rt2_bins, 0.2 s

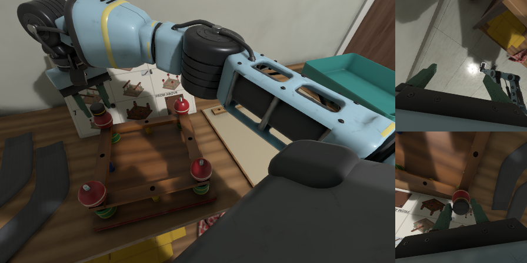R 657 -77 157, 0 0 -100, -12 99 0, 44. L 303 548 156, 0 0 -100, 0 -100 0, 110. Base. Head -39 47. Camera 190 -50 469, 53 -43 -73, -63 -78 0

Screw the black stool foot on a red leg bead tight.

0 128 128 128 128 128 154 153 128 128 128 128 128 128 0 128 128 128 128 128
